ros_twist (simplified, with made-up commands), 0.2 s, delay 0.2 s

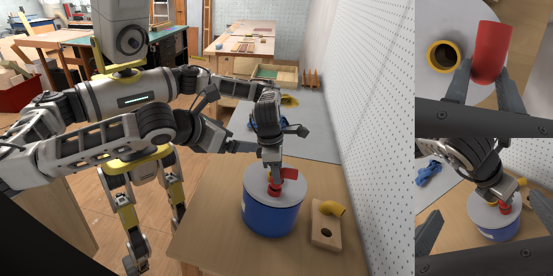R 449 116 436, -3 89 -46, 100 3 0, 110. L 484 265 254, 22 17 -96, 64 -77 1, 31. Base. Camera 789 -189 732, -69 46 -56, 56 83 -1

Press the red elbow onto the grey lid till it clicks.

right_twist: {linear: {x: 0.000, y: 0.000, z: 0.000}, angular: {x: 0.00, y: 0.00, z: 0.00}}
right_gripper: {position: 0.110}
left_twist: {linear: {x: 0.002, y: -0.001, z: -0.059}, angular: {x: 0.04, y: 0.00, z: 0.00}}
left_gripper: {position: 0.000}
cmd_vel: {linear: {x: 0.000, y: 0.000}, angular: {z: 0.00}}
